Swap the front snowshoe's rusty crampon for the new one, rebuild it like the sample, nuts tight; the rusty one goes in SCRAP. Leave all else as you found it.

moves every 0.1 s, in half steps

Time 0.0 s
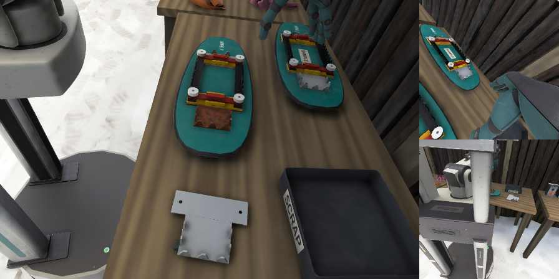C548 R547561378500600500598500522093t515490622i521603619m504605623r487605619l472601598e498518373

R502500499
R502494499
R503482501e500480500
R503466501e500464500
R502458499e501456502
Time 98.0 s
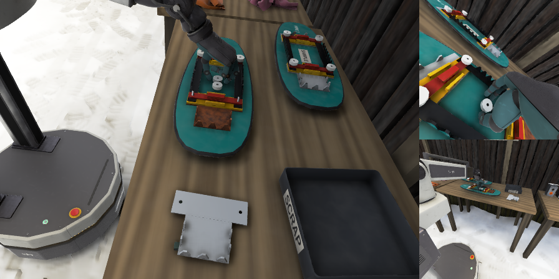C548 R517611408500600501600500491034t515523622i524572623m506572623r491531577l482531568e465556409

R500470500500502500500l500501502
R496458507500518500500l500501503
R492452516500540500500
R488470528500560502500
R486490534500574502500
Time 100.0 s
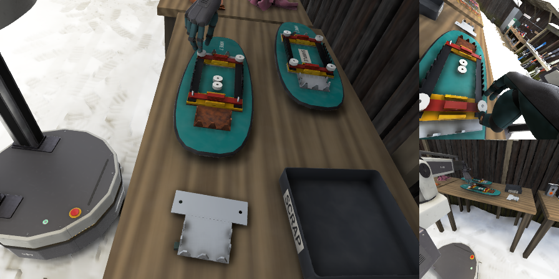C548 R505603435500600500445500417034t515523622i524572623m506572623r491532579l482532571e493549455

R501510498
R501520498500502502500
R501524498
R501522498
R500514498
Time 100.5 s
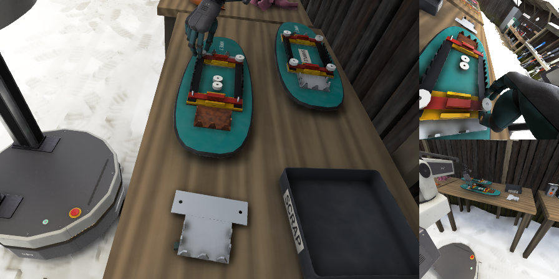C548 R505608435499600500444500417034t515523622i524572623m506572623r491532579l482532571e494553455

hold
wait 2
Rt500504500i500496500m500496500
Rt500505500i500494500m500495500
Rt500505500i500494500m500495500
Rt500505500i500494500m500495500
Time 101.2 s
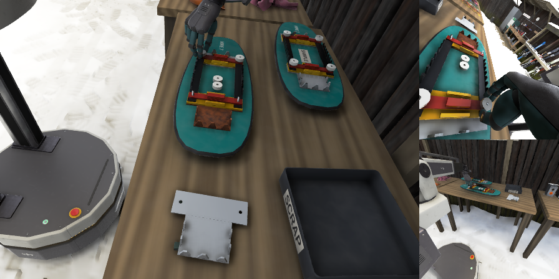C548 R505608435499600500444500417025t515527622i524567623m506567623r491532579l482532571e493554455

Rt500504500i500494500m500495500
Rt500501500i500498500m500499500
R501500498t501506498i499496499m500497498r500499498l501500499
Rt501512496i499494499m500494497r500499496l501499496
Rt502515495i499492498m500493497l502499496
Rr500499496l502499496
R501500498500486500500t502515495i498491498m499492497r500499496l502500496
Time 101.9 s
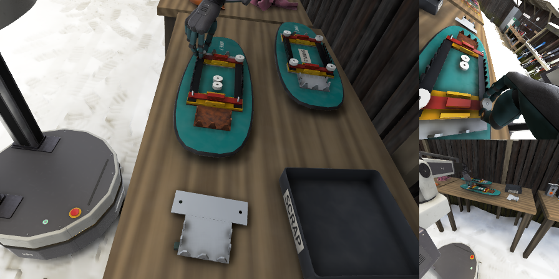C548 R505608435499600500444500417020t515530622i524564623m507565623r492531575l483531567e493554455

R501500498502462500500r500499496l501499496
R502500500501434498500r500499496l501499496
R500500500500408498500r500499496l500499496
R500498500500394500500
R500498500502390500500t500514495r500499496l500500498
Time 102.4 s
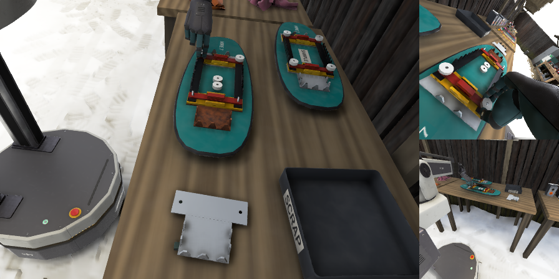C548 R505608436499600501499501400019t516530622i524564623m505565622r492529570l484530560e475553456

R500500500501388498500
R500500500501388498500r500500496l501501498
R500500500501390498500
R500500500501392498500
R500500500503394497500t500514496r500500497
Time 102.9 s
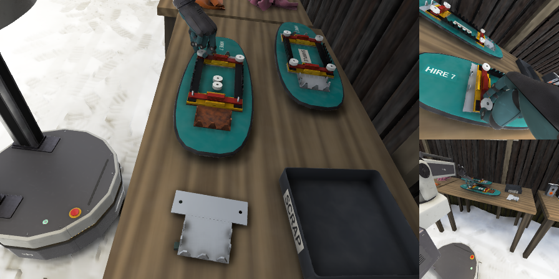C548 R504608436499600500591501459019t515530622i524564623m505565623r492529566l484531557e454553440

R500500498504398499500
R500500498502402500500
R500500498502402500500
R500500498504400499500
R500500500504394499500
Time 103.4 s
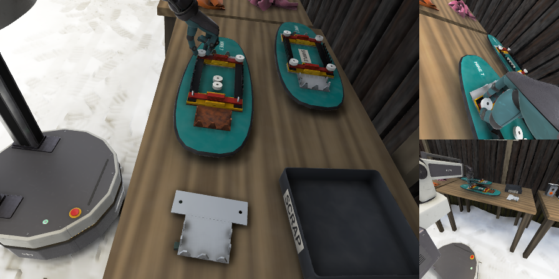C548 R504608436499600499586501550019t515530622i524564623m505565623r492529565l484531556e458553420

R502500500504390501500
R501498498502388501500
R501498498502388501500
R501500498502388501500
R501500498502388501500
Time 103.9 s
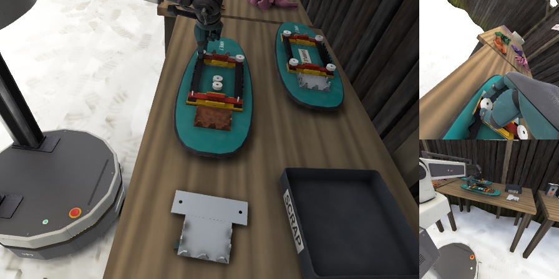C548 R504608436501600500498500600019t515530622i523564623m505565623r492529565l484531556e483553410

R502498500500388502500
R502498500499394502500
R502498500501432504500
R502498500501474504500t499514495m501493498l500500501
hold
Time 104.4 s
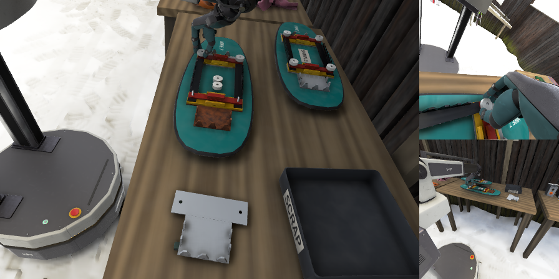C548 R504608435500600501431499573019t516530622i524564623m505564623r492529565l484531556e501554418

hold
Rt499512496i499494499m500495498
R500500500500502500500t500505499i500498500m500498500r500500499l501500500
R500498500t500499500i500501500m499500500r500500501l501500500
R502494500500504500500m500501500r500500501l501500500
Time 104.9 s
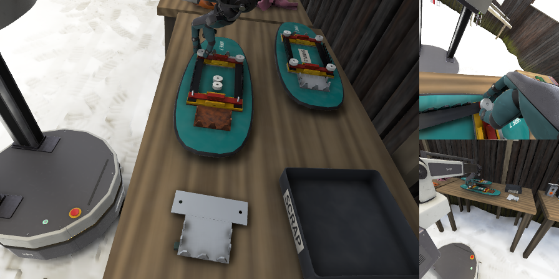C548 R504608436500600501432499573021t515528622i524564623m506565623r492529565l484531556e501554418

R501494498500520502500r499500500l500500501
R500494498500542502500t500500499i500501500m500501500r500500499l499500500
R500496498500574500500t500498500i500502500m500503500
R500498500498600500500t500495500i499506500m500505500r500500503l500500502
R498500500500610500500i500505500r500500505l500500508
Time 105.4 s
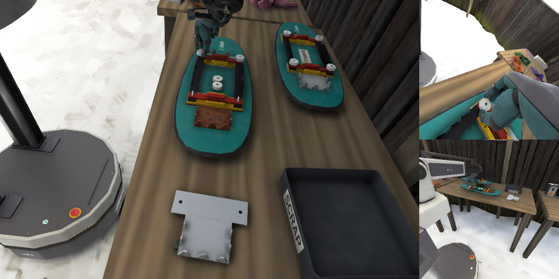C548 R504607436499600500469500595026t515526622i524567623m506568623r492529565l483531556e490553411

R498500500500612500500t500498500r499502509l500500506
R500500498500614498500r499501504l500500505
R501500498500614498500t500501500r500501503l500500505
R500500500500614498500r500501505l500502507
R500502500500612498500r500501503
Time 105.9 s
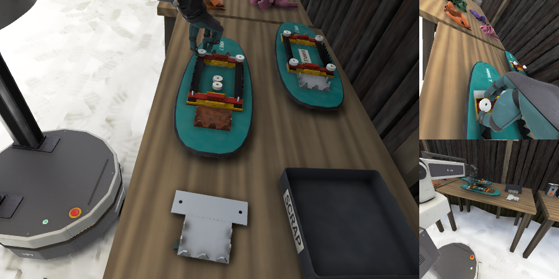C548 R504606436498600501576501565032t515524622i524571623m506571623r492530575l483531566e462552416

R500500500498606499500r500501503
R502500500498600499500l500501502
R504500501498598499500l500500502
R502500501498598499500
R502498500498600500500
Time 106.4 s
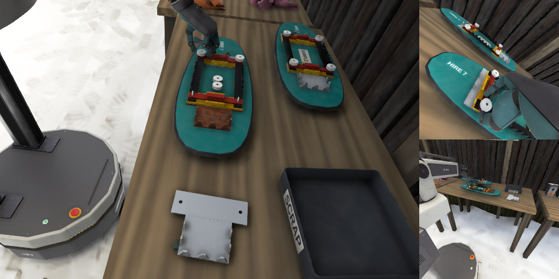C548 R504607436499600502599502483032t515524622i524571623m506571623r492531578l482532570e453552435

R503498497498608500500
R505500497496612501500
R503500497496612501500
R503500497497614503500
R501500498497614503500
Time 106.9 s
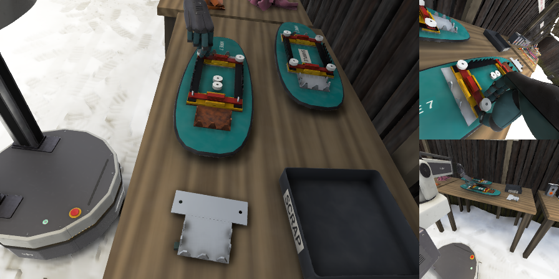C548 R504607436500600502526502403032t515524622i524571623m506571623r492531579l482532570e470552454

R501502498499612502500
R501506498499612504500
R503506497499592504500
R503502497499548504500
hold
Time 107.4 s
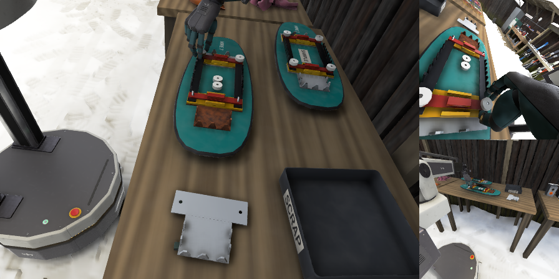C548 R505608436501600501446501416032t515524622i524571623m506571623r492531579l482532570e493553455

hold
Rt500502500i500495500m501498500
Rt500506500i500492500m501494500
Ri500491499
Rt500505500i500492499m500494500
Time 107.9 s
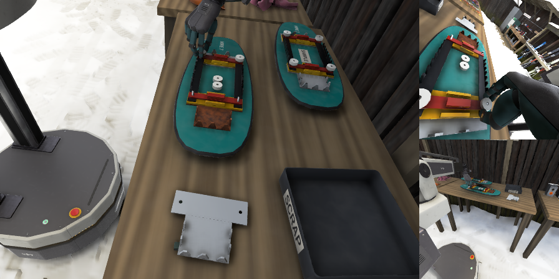C548 R505608435499600501444500417023t515528622i524565623m507567623r492531579l482532570e493553455

Rt500502500i499498500m500499500
Rt500506498i499497499m499496498r500500499
Rt501511496i498494499m499494497r500499496l501499497
Rt501515494i499491498m499491496l501499496
R500500500500498500500t501514495m500492497r500499496l502499496
R500500498500476498500m500491497r500499496l502499496
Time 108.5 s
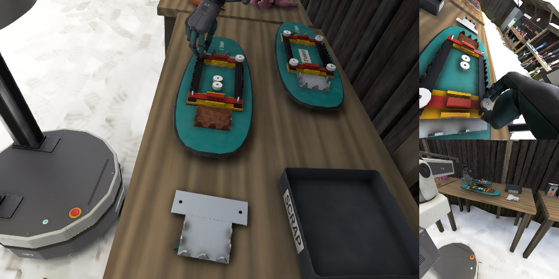C548 R505608435500600500447500415019t515530622i524563623m506565623r492530575l483531566e493554455

R500500498500450498500r500499496l501499496
R500500498500424500500i498492498m500492497r500499496l501499496
R500500500500402500500r500499496l501500496
R500500500500390500500r500499496
R500500500501386498500r500499496l500500498
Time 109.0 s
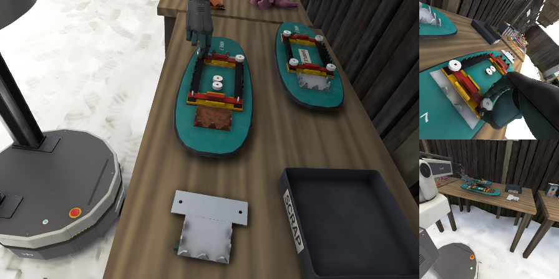C548 R505608436499600500518501402019t516530622i524563623m506565623r492529570l484530560e473553455

R500500500501388498500r500499496l500500498
R498500500501388498500
R498500499502390500500r500500497l500501499
R498500499501392498500
R500500498501396498500
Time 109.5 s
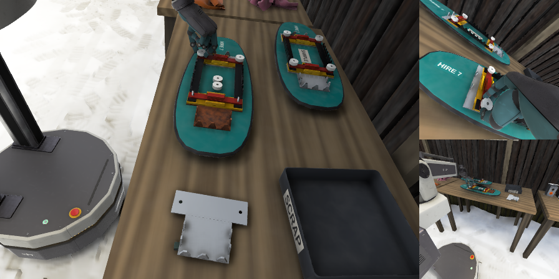C548 R504608436499600500597501476019t516530621i524564623m506565623r492528566l483531557e453552438

R500500498501402498500t500513496r499500497l500500499
R500500498502402500500
R500500498502400500500
R500500498504396499500
R501500498504390499500
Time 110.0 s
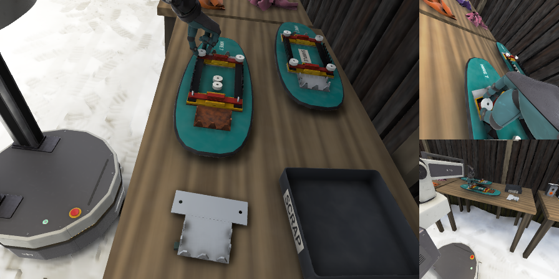C548 R504608436500600499576501565019t515530622i524563623m506565623r492528564l483531556e459553418

R501500498502388501500
R501500498502388501500
R501500498502386501500
R501500498502386501500
R501500498502388501500
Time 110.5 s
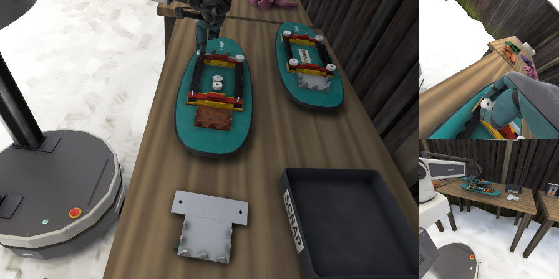C548 R504608435501600500479500598019t515530622i524563623m506565623r492528564l483531556e486553411

R501500498501388504500
R502500500501406504500
R502500500500450502500
R502500500500484502500
hold
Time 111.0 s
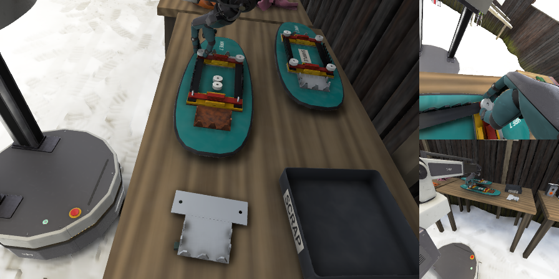C548 R504608435500600501431500573019t515530622i524563623m506565623r492528564l483531556e501554418

hold
Rt499509497i499496499m500496499
R502500500500502500500t500502500i500499500m500499500r500500499
R502498500t500499500i500501500m500501500r500500499
R500496500500504500500r499500500
R500494500500520500500t500499500i500501500m500501500r499500500
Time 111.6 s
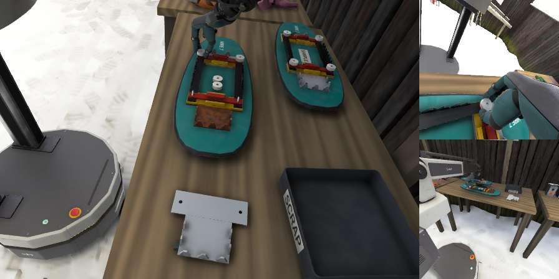C548 R504608436500600500432500573022t516528622i524564623m506566623r492528564l483531556e501553418

R501494498500542500500m500501500r500501500
R500496498500572500500t500497500i500504500m500504500r500500499
R500500500500598500500i500506500m500504500r500501504l500501504
R500500500500610500500i500506500r500501506l500500505
R500500500500614500500i500503500l500501510
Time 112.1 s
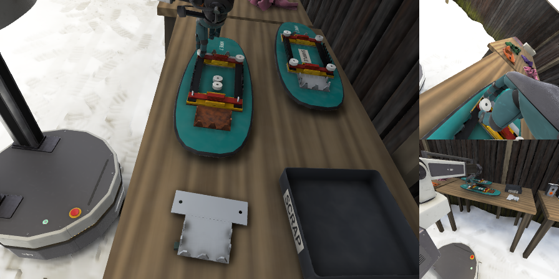C548 R504607436499600500489500599030t515525622i524569623m506570623r492528567l483531558e484552410

R500500498500614500500r500502506l500500508
R500500498500612498500r500502505l500501507
R500500500500612498500r499502504l500501506
R500500500500612498500r500501503l500501502
R500500500498606499500r500500502l500501502
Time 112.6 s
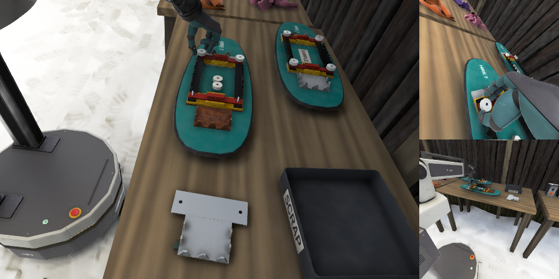C548 R504607436498600501582501557032t516524622i524571623m506571623r491531576l482532569e458552419

R500500502498600499500l500501502
R502500501498598499500
R504500499498598499500
R504500499498602499500
R504498499496608501500
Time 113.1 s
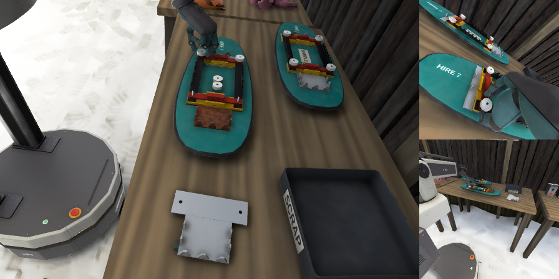C548 R504607436499600502594502465032t516524622i524571623m506571623r492531578l482532570e454552440

R503498497496612501500
R503500497496612501500
R503500497497612503500
R501500498497614503500
R501502498499614502500
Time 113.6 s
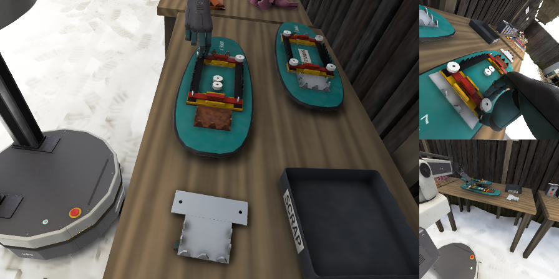C548 R505607436501600501504501400032t516524622i524571623m506571623r492531578l482532570e476552456

R501506498499612502500
R501506498499592504500
R501502498499546504500
hold
hold
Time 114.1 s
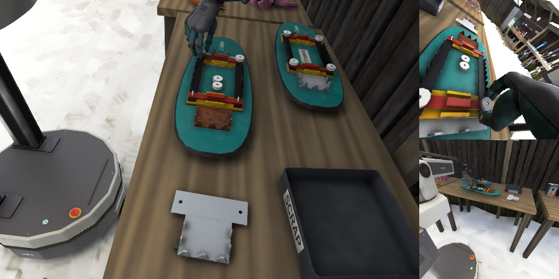C548 R504608436500600500445500417032t516524622i524571623m506571623r492531578l482532570e493553455

R501500498500500502500
Rt499504500i500496500m500496500
Rt499506500i500494500m500495500
Ri500494500m500495500
Rt500505500i500494500m500494500
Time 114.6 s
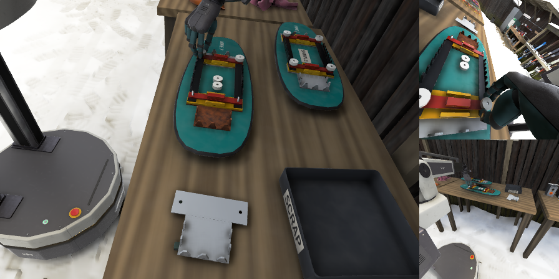C548 R505608436500600500444500417023t515528622i524566623m506567623r492531578l482532570e493554455

Rt500500499m500499500
Rt501506498i499497499m500497499r500500499l501500500
Rt501512496i499495499m499495497r500499496l501499497
Rt502516495i499493498m499493497l502499496
R501500498500490500500r500499496
R501500498500466500500t502515495i499492498m500493497r500499496l502499496
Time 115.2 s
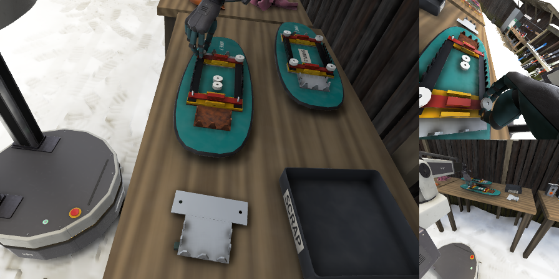C548 R505608436499600500447500415020t515530622i524565623m506565623r492530575l483531566e493554455

R501500498502438500500r500499496l501499496
R501500498502410500500m500493498r500499496l501499496
R501500498500394498500r500499496l501499496
R500500498500390498500r500499496l501500497
R500500500502388500500r500499496
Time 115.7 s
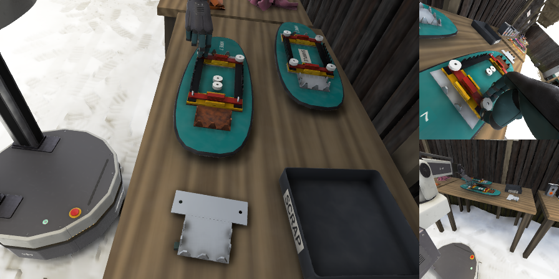C548 R505608436499600500518501402020t515529622i524564623m506564623r492529570l484530561e470553454

R502500500502388500500r500499496l500501498
R500500500501390498500
R500500500501392498500
R500502500501396498500t501515495r500500497l500500499
R500502500504400499500
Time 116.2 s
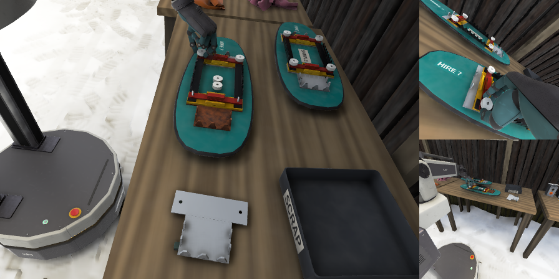C548 R504608436499600500597501477020t515530622i524565623m506565623r492528566l483531557e453553436

R500500500504402499500
R500500498502402500500
R501500498502400500500
R502500500502394500500
R500500500502390500500
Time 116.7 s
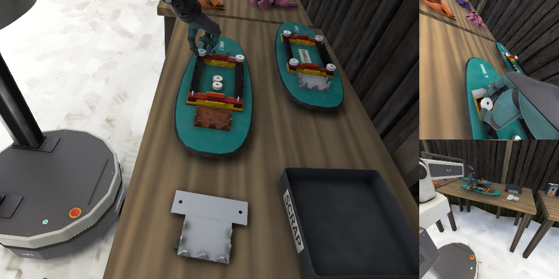C548 R504608436500600500576501565020t514530622i524564623m506565623r492528565l483531557e461553416

R500500500502388501500
R500500500500388502500
R500500498500388502500
R500500498500388502500
R502500500500388502500
